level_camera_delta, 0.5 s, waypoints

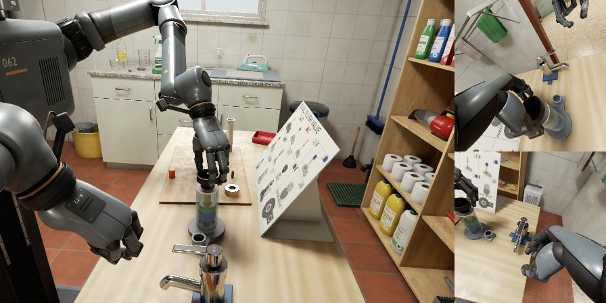R -164 330 356, -13 92 37, 96 21 -19, 22, tips 17 28 124, 25 66 125, 6 66 125, -13 40 67. L -31 348 618, 0 100 0, -53 0 85, 64, tips 17 -6 124, 27 -87 125, 6 -87 124, -13 -40 67. Base. Camera 520, 2 42 91, 100 -5 0

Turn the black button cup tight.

R500500500500500500501t500500500i500501500m500500500r500500500 L502499498498390500501t500500500i500500500m500500500r500500500 B500500500
